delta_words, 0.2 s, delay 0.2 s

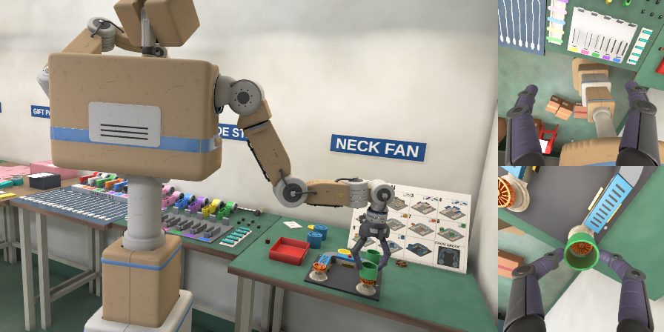R 402 467 968, -1 100 0, 99 1 11, 45, tips 0 -30 146, 0 31 146. L -353 100 1373, 0 100 0, 99 0 -14, 126, tips 0 75 146, 0 -74 147. Base. Camera 558, 1 18 98, 100 -7 0

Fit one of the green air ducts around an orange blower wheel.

R left 1 down 4 near 1 tipaway 0 close 15t500509498i500486497 L right 0 B500500500
